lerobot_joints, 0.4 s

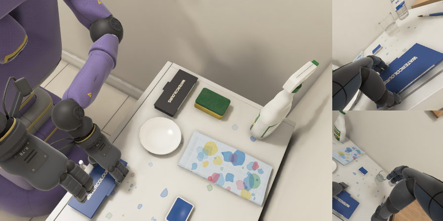R joints 94 42 -63 114 60 -98 62, 549 -186 283, 0 0 -100, 100 0 0, 83, tips 17 -11 104, 26 92 107, 7 92 107. L joints 62 0 -75 83 15 -89 75, 532 -65 19, -1 0 -100, -100 -3 1, 62, tips 17 -4 106, 26 -81 106, 7 -81 106. Torso joints 252. Camera 761 -274 809, -20 49 -85, 87 49 8
{"right_j1.pos": 93.7, "right_j2.pos": 41.9, "right_j3.pos": -62.7, "right_j4.pos": 113.9, "right_j5.pos": 59.7, "right_j6.pos": -98.0, "right_j7.pos": 62.1, "right_grip.pos": 100, "right_thumb_x.pos": 16.7, "right_thumb_y.pos": -10.8, "right_thumb_z.pos": 104.2, "right_index_x.pos": 26.3, "right_index_y.pos": 91.7, "right_index_z.pos": 106.6, "right_middle_x.pos": 7.2, "right_middle_y.pos": 91.7, "right_middle_z.pos": 106.6, "left_j1.pos": 62.5, "left_j2.pos": -0.5, "left_j3.pos": -75.1, "left_j4.pos": 83.3, "left_j5.pos": 14.7, "left_j6.pos": -88.5, "left_j7.pos": 75.3, "left_grip.pos": 75, "left_thumb_x.pos": 17.0, "left_thumb_y.pos": -3.5, "left_thumb_z.pos": 105.6, "left_index_x.pos": 26.3, "left_index_y.pos": -81.1, "left_index_z.pos": 106.5, "left_middle_x.pos": 7.2, "left_middle_y.pos": -81.1, "left_middle_z.pos": 106.5, "t1.pos": 251.8}

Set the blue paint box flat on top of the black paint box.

{"right_j1.pos": 93.7, "right_j2.pos": 41.9, "right_j3.pos": -62.7, "right_j4.pos": 113.9, "right_j5.pos": 59.6, "right_j6.pos": -98.0, "right_j7.pos": 62.1, "right_grip.pos": 100, "right_thumb_x.pos": 16.7, "right_thumb_y.pos": -10.8, "right_thumb_z.pos": 104.2, "right_index_x.pos": 26.3, "right_index_y.pos": 91.7, "right_index_z.pos": 106.6, "right_middle_x.pos": 7.2, "right_middle_y.pos": 91.7, "right_middle_z.pos": 106.6, "left_j1.pos": 66.3, "left_j2.pos": 4.6, "left_j3.pos": -71.6, "left_j4.pos": 92.9, "left_j5.pos": 19.7, "left_j6.pos": -95.2, "left_j7.pos": 73.4, "left_grip.pos": 57, "left_thumb_x.pos": 18.0, "left_thumb_y.pos": -31.1, "left_thumb_z.pos": 102.6, "left_index_x.pos": 26.3, "left_index_y.pos": -59.2, "left_index_z.pos": 104.5, "left_middle_x.pos": 7.2, "left_middle_y.pos": -69.3, "left_middle_z.pos": 106.5, "t1.pos": 252.1}
